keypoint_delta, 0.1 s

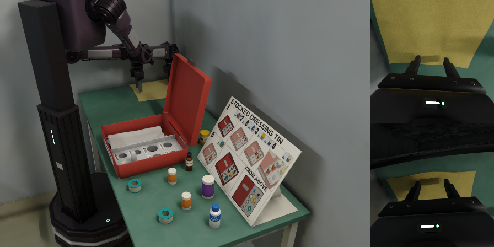R -85 838 1903, 0 100 0, 36 0 -93, 60. L -273 836 1833, 0 100 0, 36 0 -93, 60. Base. Camera 868, 0 51 86, 100 0 0

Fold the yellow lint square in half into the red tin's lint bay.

R500503503499500500500500500 L498503502 B500500500
